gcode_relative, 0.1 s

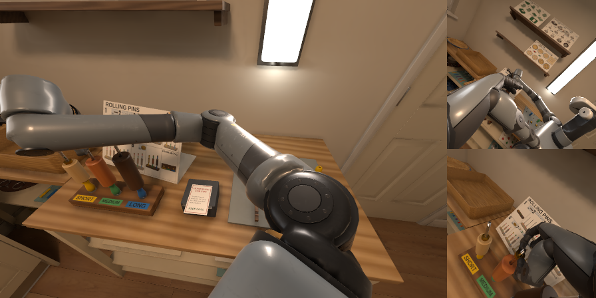R 654 -84 261, 9 10 -99, 80 -60 1, 7, tips 17 29 107, 25 60 109, 6 45 63, -14 42 56. L 169 295 547, -27 -93 -24, -96 28 -1, 96, tips 17 13 122, 29 -106 123, 6 -107 125, -18 -107 121. Base. Head -49 40. Camera 106 -64 568, 50 -58 -64, -76 -65 0

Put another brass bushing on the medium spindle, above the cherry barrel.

T1 G91 G1 X0.7 Y0.1 Z-7.9 A0.0 B0.0 C0.0 S0.0
